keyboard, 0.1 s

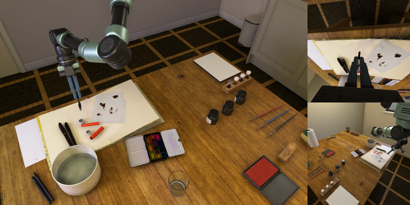R -319 670 686, 14 92 -37, 93 0 36, 6. Camera 746, 0 72 69, 100 0 0

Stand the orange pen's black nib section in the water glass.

> d4 r11 s3 i1 e4 x2
